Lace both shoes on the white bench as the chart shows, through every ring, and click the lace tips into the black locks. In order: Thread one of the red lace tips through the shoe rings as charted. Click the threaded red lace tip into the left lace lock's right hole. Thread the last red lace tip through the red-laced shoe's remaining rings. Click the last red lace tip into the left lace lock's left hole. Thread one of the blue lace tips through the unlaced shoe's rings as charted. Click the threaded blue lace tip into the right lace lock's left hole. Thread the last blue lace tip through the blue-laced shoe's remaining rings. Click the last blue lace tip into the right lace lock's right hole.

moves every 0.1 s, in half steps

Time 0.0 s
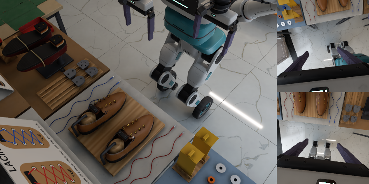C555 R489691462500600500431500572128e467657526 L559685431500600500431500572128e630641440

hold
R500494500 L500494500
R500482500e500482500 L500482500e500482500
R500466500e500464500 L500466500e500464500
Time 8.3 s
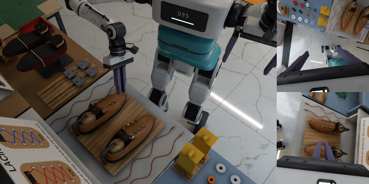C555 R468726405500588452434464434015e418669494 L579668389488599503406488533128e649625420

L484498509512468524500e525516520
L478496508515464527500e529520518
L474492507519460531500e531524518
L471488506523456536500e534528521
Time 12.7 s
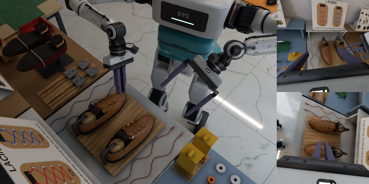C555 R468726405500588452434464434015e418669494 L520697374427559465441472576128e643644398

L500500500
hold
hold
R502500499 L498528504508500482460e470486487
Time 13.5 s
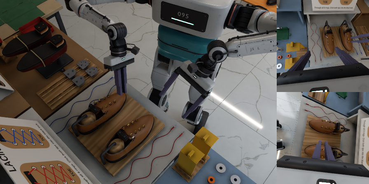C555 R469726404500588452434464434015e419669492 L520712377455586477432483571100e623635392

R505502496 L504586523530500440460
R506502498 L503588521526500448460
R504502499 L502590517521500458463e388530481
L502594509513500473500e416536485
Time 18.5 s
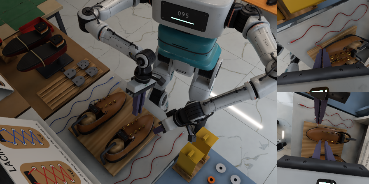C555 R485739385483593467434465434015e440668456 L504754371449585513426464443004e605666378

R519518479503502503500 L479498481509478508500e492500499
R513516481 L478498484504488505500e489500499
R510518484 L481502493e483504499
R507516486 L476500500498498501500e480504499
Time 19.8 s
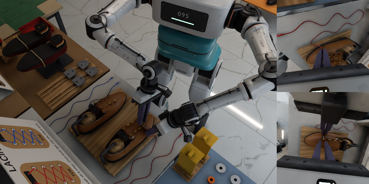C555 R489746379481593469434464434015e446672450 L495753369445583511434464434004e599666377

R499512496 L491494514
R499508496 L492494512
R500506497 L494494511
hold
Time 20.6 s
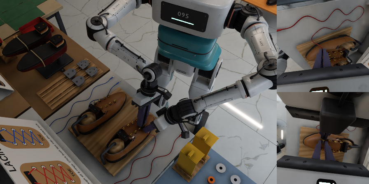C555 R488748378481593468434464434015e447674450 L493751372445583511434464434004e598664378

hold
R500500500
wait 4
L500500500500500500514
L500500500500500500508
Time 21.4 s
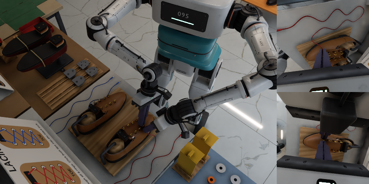C555 R488748378481593468434464434002e447674450 L493751372445583511434465433004e598664378

hold
hold
hold
hold
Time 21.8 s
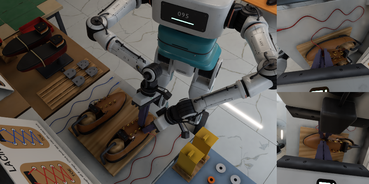C555 R488748378481593468434464434002e447674450 L493751372445583511434465434012e598664378

hold
hold
R498498504504502502500 L501496502504502505500
R495492510509504508500 L504488502513508512500
R493486514510506512500 L504484505517510517500
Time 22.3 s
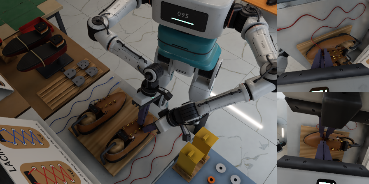C555 R488747379477593473434464434002e448673448 L494749372440578518434465434012e601668377

R493482517509506511500 L502482509513508515500
R490482519501500502500 L494480518504502505500
R487482519490494488500 L485478526493496492500
R487484519480490477500 L480480528489494491500
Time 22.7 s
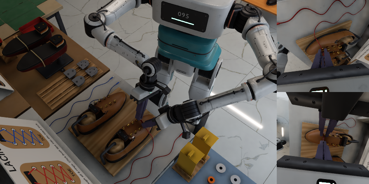C555 R485743383480593469434464434002e445671451 L492745376440578518434464434012e603669377

R490488516476486476500 L480488525496498495500
R496492511479488479500 L484494519e483486502
R500498506484490482500 L491496511499498498500e484478503
R497500503487492485500 L495496507495498497500
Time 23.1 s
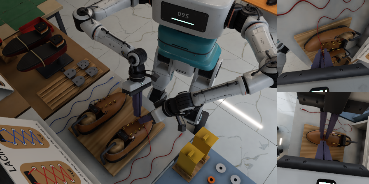C555 R484742385497589455435464433002e432674465 L489744380441579516434464434012e598663378

R497500503485492486500 L497498505495498494500
R498500501489494491500 L498500501496498495500
R500500500496498495500 L498500501497498497500
hold
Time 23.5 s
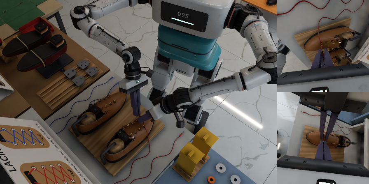C555 R484742386504586449434464434002e427677471 L489743380443581513434464434012e596659379

hold
hold
L501500502500500500488
hold
hold
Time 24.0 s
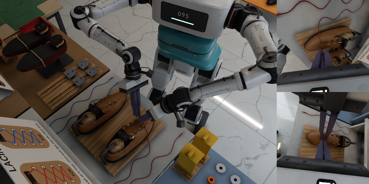C555 R484742386504586449434464434002e427677471 L489743381443581513434464434012e596658379

hold
hold
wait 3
R500500500500500500515
R500500500500500500513
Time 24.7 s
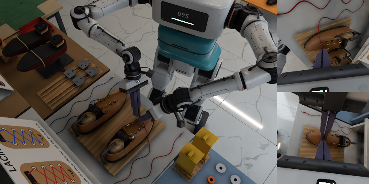C555 R484742386504586449434464434002e427677471 L489743381443581513434464434004e596658379

hold
hold
hold
hold
R492500507e495490507
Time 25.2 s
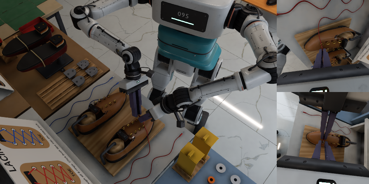C555 R484742386504586449434464434015e427677471 L489743380443581513434464434004e596658379

R482500516
R479500518499500498500 L499500498499500498500
R485500507496498495500 L499498496495498494500
R490502498495496494500 L499500493491494489500
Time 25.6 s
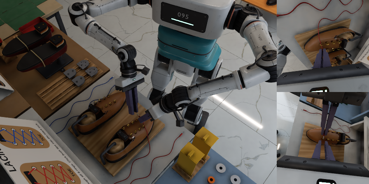C555 R480742388506585448434464434015e424676476 L489743380445583510434465434004e595657379

R492502494492494491500 L496500490485492486500
R489502491488494489500 L495500488480490480500e446450520
R486502491488494489500 L495498485478488477500e439450527
R488504489490494488500 L496496483476486476500
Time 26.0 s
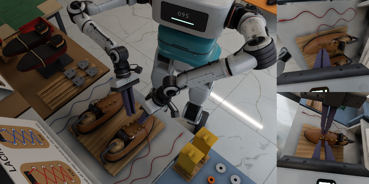C555 R478743386515580442435464433015e421678483 L488743377458591493434465434004e584647384

R491506487488494486500 L497496484476486476500
R491504487488494489500 L497494484476488478500
R491506489491494492500 L495496485479490481500
R491508489495496494500 L497500487483490483500
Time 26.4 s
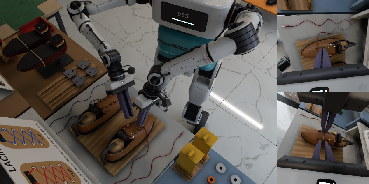C555 R476744383524574437435464433015e420682488 L487742374475593474434464434004e569639392

R492514491 L498502491487492485500
R496518490499500498500 L496506495490494488500e468510512
R501520489 L495512497491496492500
R502516490 L494512500495498497500e484514503
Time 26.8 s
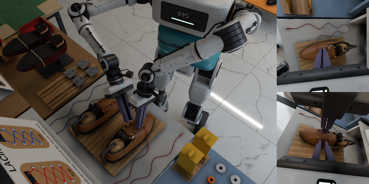C555 R475748381525573436435464433015e420684488 L486744372484593466434464434004e561641396

R502508496
hold
R500498500
hold
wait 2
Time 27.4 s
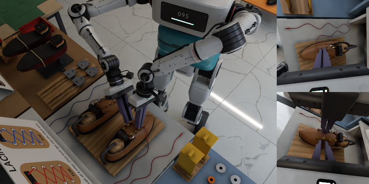C555 R475748381525573436435464433015e421684487 L486744373483593466434464434004e561642396

R502500499 L495504504
R502502496 L491508508504502502500
R503502495 L488510508507504505500
R503502495 L488508508507504508500
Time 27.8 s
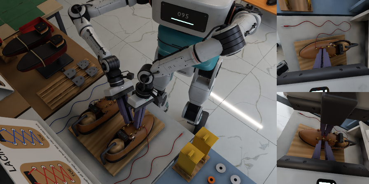C555 R476748380525573436435464433015e421685486 L484746374481593469434465434004e561643395

R502502496 L487506509507504508500
L487506509507502508500
L493504504504502505500
hold
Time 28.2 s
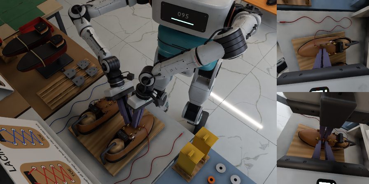C555 R476749380525573436434464433015e421685486 L482747375477593473434464434004e562645393

hold
hold
R500500500500500500485
hold
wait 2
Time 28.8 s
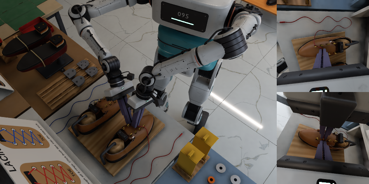C555 R476749380525573436434464433004e421685486 L482747375476593473434464434004e562645393

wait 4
L500500500500500500514
L500500500500500500508
hold
hold
hold
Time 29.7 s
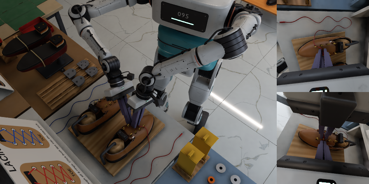C555 R476749380525573436434464433002e421685486 L482747375476593473434464434010e562645393

hold
R497500503501502502500 L503496500504502505500
R491502508504502505500 L507486502511506509500
R486502512508504509500 L505482503516508515500
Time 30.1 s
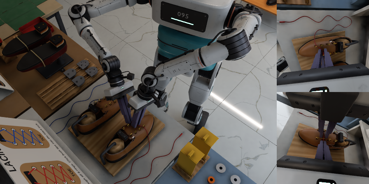C555 R475749380523574437434464434002e421684486 L483745375473593477434464434012e566645391

R483502517513508515500 L501486507519510518500
R482500519519510518500 L492490515521512521500
R483496520520510520500 L480494525522512523500
R483494520521512521500 L471498528522512523500
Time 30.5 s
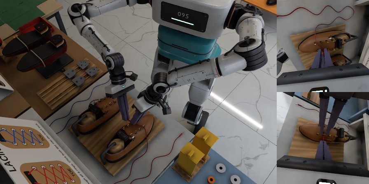C555 R471749384509583445435464434002e422680482 L481743379457590494434464434012e578651384

R487490519521512521500 L468502528521512521500
R490488516521512521500 L473510521521510521500
R492486515522512523500 L478524508520510520500
R496488511519510518500 L484526500513508515500
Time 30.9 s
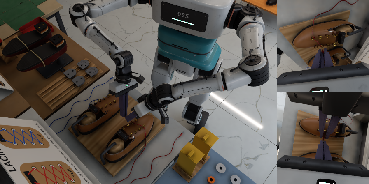C555 R469746388490591460434464434002e427674472 L475746383444582512434465434012e583665379

L493514498507504508500
R498498501
hold
hold
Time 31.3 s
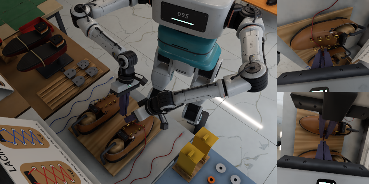C555 R469745389486592463434464434002e428673469 L474747383441579516434464434012e584670379

R502500499
L501500502500500500488
hold
hold
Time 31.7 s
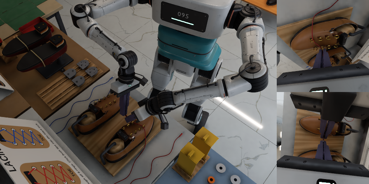C555 R469745389486592463434464434002e428673469 L474747383441579516434464434004e585670379

L500500500
hold
hold
R500500500501500502500
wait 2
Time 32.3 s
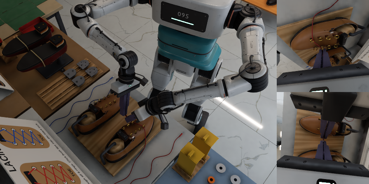C555 R469745389486592464435464434002e429673469 L474747383441579516434464434004e585670379

R500500500500500500515
R500500500500500500513
hold
hold
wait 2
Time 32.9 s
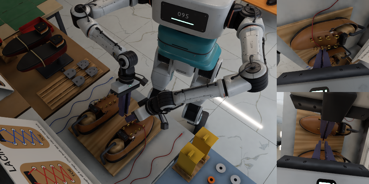C555 R469745389486592464435464434015e429673469 L474747383441579516434464434004e584670379

R500492506 L504492499497498497500e497476503
R496478517503502503500 L513478499493496492500
R496472517504502505500 L519472497493496492500
R501480504505502503500 L521480487496498495500
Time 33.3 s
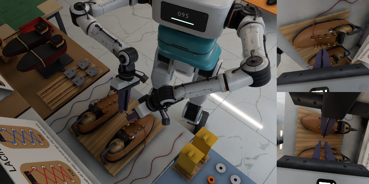C555 R468742391484592465434464434015e428671470 L476744383444582512434464434004e585662379

R508486482e517482477 L522488470
R517490462503502503500 L526492456
R522492449 L529494448501500502500
R528494444501502502500 L530494443503502503500
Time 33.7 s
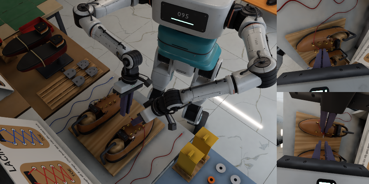C555 R471739386482593467434464434015e434668462 L481741376444582511434464434004e591664378

R528496447503502503500 L527496445504502505500
R527496455504502505500 L522498452504502505500
R524498466508504509500 L516504460508504509500
R516500478516508518500 L509514471517508517500
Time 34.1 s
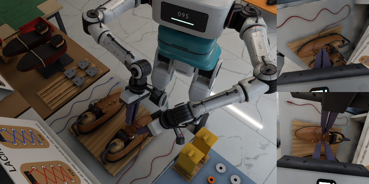C555 R477738374478593472434465434015e445668451 L487741364441579516434464434004e596671377

R512500484521512524500 L507526478522512523500
R512498490524514524500 L503532482524512524500
R508500493517510520500 L498530489518510521500
R503508492508504509500 L492526497
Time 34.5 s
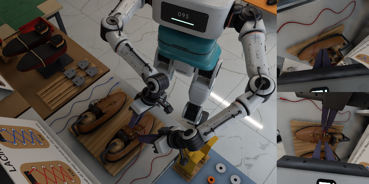C555 R480738372460591490434464434015e464668440 L488747359431564534434465433004e594688378

R499510493 L492518499501500502500
R500506497 L496510501500500500500
hold
hold
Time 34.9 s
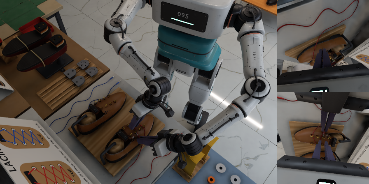C555 R480740371460591491434464434015e466669439 L486750360430563535434464434004e593691379

hold
R499504498 L495496504e499488498
R499510496 L492494509
R499512496 L491492511
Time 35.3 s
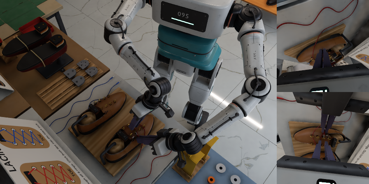C555 R480740370460591491434464434015e467669439 L486749360430563535434464434004e593689379

R499512496 L492494512
R500510494 L492494512
R499508496 L492494509
R499504498498500501500
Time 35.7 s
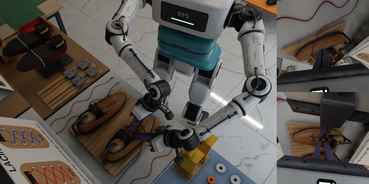C555 R480743369460591491434464433015e467671439 L484747363430563535434464434004e593688379

hold
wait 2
R500500500500500500485
hold
hold
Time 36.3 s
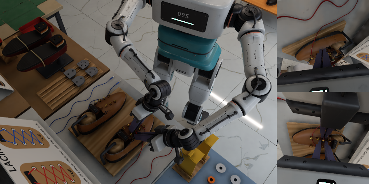C555 R480743369459591490435464434015e467671439 L484747363430563535434464434004e593688379

hold
hold
hold
hold
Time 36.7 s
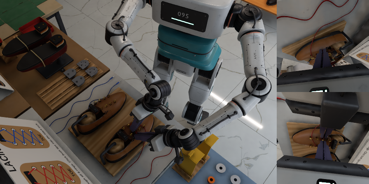C555 R480743369459591490435464434002e467671439 L484747363430563535434464434004e593688379

hold
hold
L500500500500500500515
L500500500500500500508
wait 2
R497498503 L503494500
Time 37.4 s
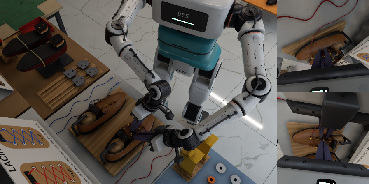C555 R480743369459591490435464434002e467671439 L484747363430563535434464434012e593688379

R492494509501502502500 L507484499503502503500
R489490515503502503500 L507478502505502506500
R489488518505502503500 L504480510505502503500
R487488519502500499500 L494480518499500498500
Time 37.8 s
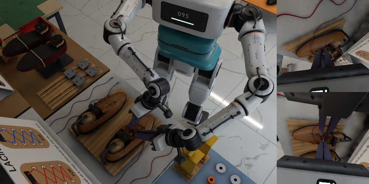C555 R478741372458590493434464434002e465670439 L485743364429560538434465433012e595688378

R487490519492496491500e447482525 L486480523491496492500
R488490516485492486500 L483482526487492485500
R490488516484490482500 L483486526484492482500
R494490511486492483500 L484492519483492483500
